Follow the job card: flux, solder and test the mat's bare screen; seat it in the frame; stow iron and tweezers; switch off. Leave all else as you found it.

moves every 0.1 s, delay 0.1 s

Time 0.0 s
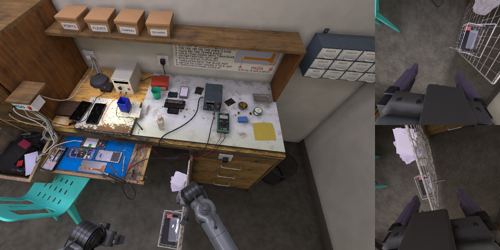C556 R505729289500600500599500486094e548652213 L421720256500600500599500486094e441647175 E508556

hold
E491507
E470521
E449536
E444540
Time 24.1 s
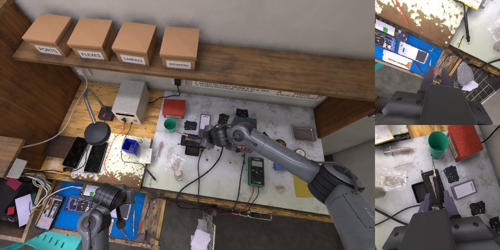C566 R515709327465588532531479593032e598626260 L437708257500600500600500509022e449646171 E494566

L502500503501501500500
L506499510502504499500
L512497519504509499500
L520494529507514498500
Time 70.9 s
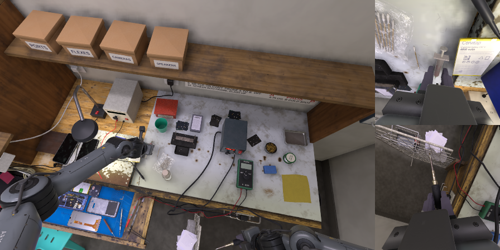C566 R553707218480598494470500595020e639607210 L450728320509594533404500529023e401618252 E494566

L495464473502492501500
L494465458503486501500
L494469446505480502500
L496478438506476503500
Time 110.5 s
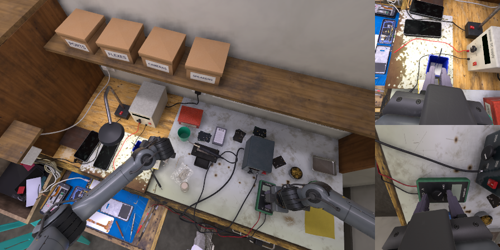C566 R594725253500600500514500599046e639608212 L450701309445580525542500591016e417638235 E494566

R500508500 L504493498
hold
hold
R501500500500500500460
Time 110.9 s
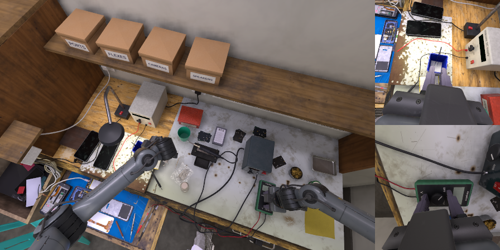C566 R594727253500600500514500599046e638610212 L451699308445580525542500591016e417638234 E494566

R500500500500500501460
R500500500500500500460
hold
R500500500500500500463
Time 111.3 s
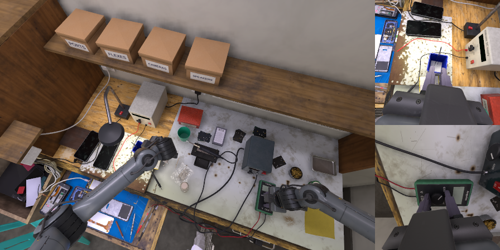C566 R594727253500600500514500599031e638610212 L451699308445580525542500591016e417638234 E494566

hold
hold
hold
hold
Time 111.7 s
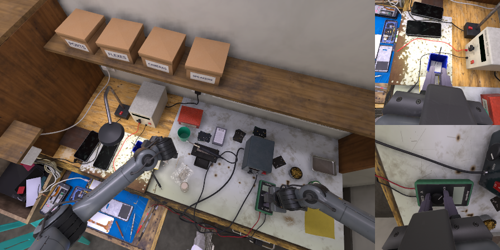C566 R594727253500600500514500599031e638610212 L451699308445580525542500591016e417638234 E494566

hold
R493500501500506500500 L505499491499504499500
R485499501500512500500 L511499480496509499500
R476499499500517500500 L517499465493514498500
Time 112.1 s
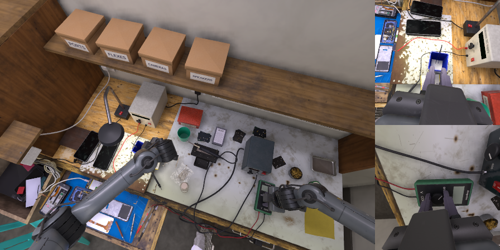C566 R591727253500600500523500597031e637612212 L454699304447581526547502588016e416639231 E494566

R474500500500521500500 L524498454492519497500e493510469
R480500500500523500500 L528498447491522497500e494510466
R487499500500525500500 L529499445489523497500e495508466
R493499500500529501500 L530499444489523496500e497507466
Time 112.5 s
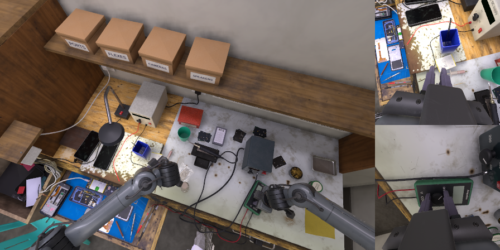C566 R582727253500600500555500583031e632618209 L465698282461587529573511567016e412643217 E494566

R498500500500532500500 L531500444489523496503
R500500500500533500500 L532505445489523496500
R500499500500534500500 L534511446489523496500
R500499501500534500500 L535519449489524496500
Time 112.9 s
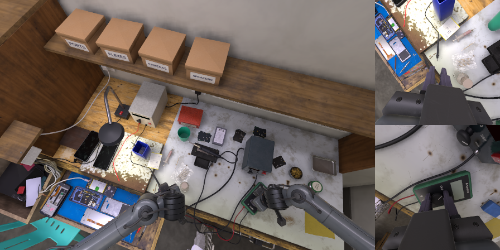C566 R581727253500600500589500546031e629622204 L480700257476594526593514535016e413645205 E494566

R500500501500534500500 L535525452489524496500
R500500501500534500500 L535529454489523497500
R500499500500533500500 L536531454489523496500
R500499500500533500500 L537531455489523496500
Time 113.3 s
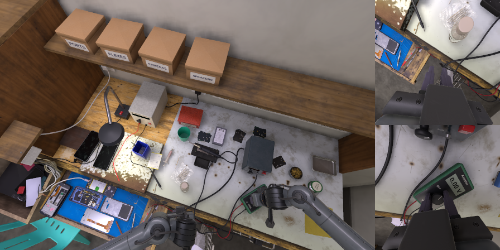C566 R581727253500600500600500495031e625626197 L495713236489598516599511497019e417647203 E494566

R500500501501534500500 L535530455490523496500
R500500501501534500500 L533529458490521496500
R499499500500533500500 L529526462491519496500e524504507
R500499500500532500500 L522519472493514497500
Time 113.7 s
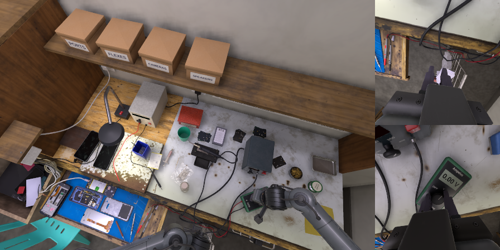C566 R581727253500600500584500446031e618630190 L510725216498600503593503463019e427649206 E494566

R500500501500529500500 L513512484495509498500
R499500501500521500500 L506505492
R499499500500514500515
R500499500500507500500 L501500501500500500500
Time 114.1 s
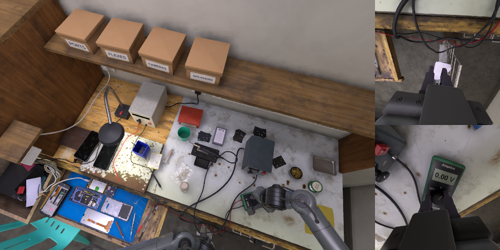C566 R581727253500600500561500421031e611633185 L514729212499600499590500456019e431649207 E494566

hold
hold
hold
hold
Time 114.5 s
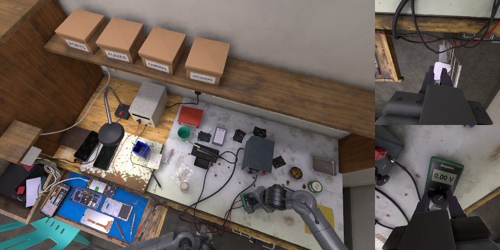C566 R581727253500600500560500420046e611633185 L514729212499600499590500456019e431649207 E494566

hold
hold
R500500500500500500460
R500500500500500500460
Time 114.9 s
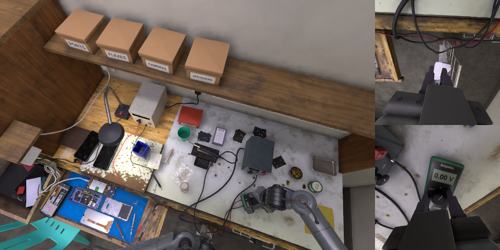C566 R581727253500600500560500420046e611633185 L514729212499600499590500456019e431649207 E494566

R500500500500500500460
hold
hold
R500500500500500500469
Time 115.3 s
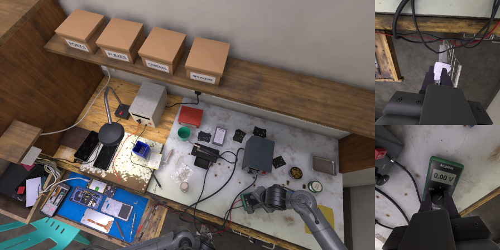C566 R581727253500600500560500420031e611633185 L514729212499600499590500456019e431649207 E494566

hold
R500501500
R500502500500501500500
R500502500500504500500
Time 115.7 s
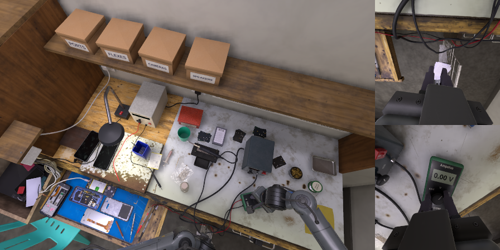C566 R581727253500600500560500420031e611633185 L514729212499600499590500456019e431649207 E494566

R500502500500510500500
R500502500500517500500e491504494
R499502500500523500500
R499502500500525500500
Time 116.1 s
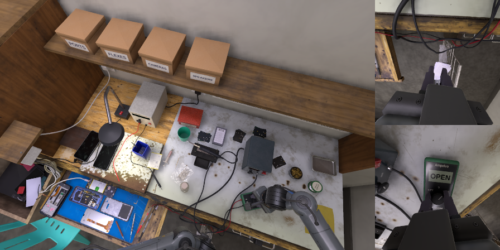C566 R581727253500600500539500408031e607635182 L514729212499600499590500456019e431649207 E494566

R499502500500524500500
R499502500500518500500
R499502500500512500515 L499500500
R500502500
